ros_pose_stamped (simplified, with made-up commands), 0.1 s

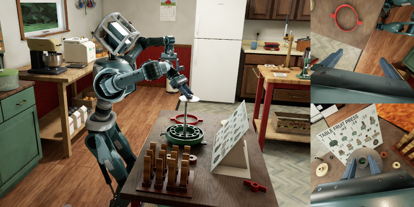R 485 -175 313, 64 -40 -66, -53 -85 -1, 36. L 360 289 342, 0 0 -100, -100 0 0, 110. Base. Camera 373 -1694 799, -5 94 -34, 100 6 2
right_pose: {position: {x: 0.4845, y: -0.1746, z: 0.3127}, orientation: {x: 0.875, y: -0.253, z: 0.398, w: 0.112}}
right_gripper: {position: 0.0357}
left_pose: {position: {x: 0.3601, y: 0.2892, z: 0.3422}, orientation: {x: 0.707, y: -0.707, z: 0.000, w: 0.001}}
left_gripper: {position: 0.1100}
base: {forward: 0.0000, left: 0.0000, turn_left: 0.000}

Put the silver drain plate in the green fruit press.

right_pose: {position: {x: 0.4763, y: -0.1426, z: 0.3156}, orientation: {x: 0.882, y: -0.224, z: 0.402, w: 0.098}}
right_gripper: {position: 0.0258}
left_pose: {position: {x: 0.3599, y: 0.2893, z: 0.3423}, orientation: {x: 0.707, y: -0.707, z: 0.001, w: 0.001}}
base: {forward: -0.0001, left: -0.0001, turn_left: 0.000}
